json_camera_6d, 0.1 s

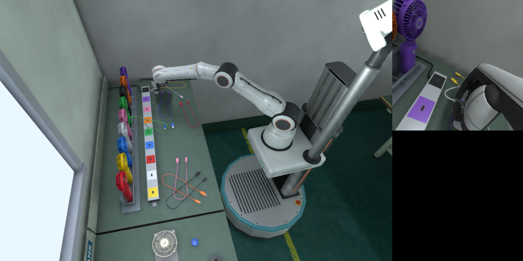R -275 -274 1623, -14 60 79, -9 -80 59, 1, tips 25 49 154, 26 82 157, 9 62 97, -14 58 87, -30 57 78. Base. Camera 1137, -1 -64 -77
{"arm": {"position": [-0.275, -0.274, 1.623], "rotation": [-0.986, -0.016, -0.166, -0.086, -0.802, 0.592], "gripper": 0.001, "thumb": [0.025, 0.049, 0.154], "index": [0.026, 0.082, 0.157], "middle": [0.009, 0.062, 0.097], "ring": [-0.014, 0.058, 0.087], "little": [-0.030, 0.057, 0.078]}, "base": [0.000, 0.000, 0.000]}

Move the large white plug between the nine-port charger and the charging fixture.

{"arm": {"position": [-0.294, -0.259, 1.636], "rotation": [-0.980, 0.005, -0.198, -0.123, -0.798, 0.590], "gripper": 0.001, "thumb": [0.025, 0.052, 0.153], "index": [0.026, 0.081, 0.156], "middle": [0.009, 0.062, 0.097], "ring": [-0.014, 0.058, 0.087], "little": [-0.030, 0.057, 0.078]}, "base": [0.000, 0.000, 0.000]}
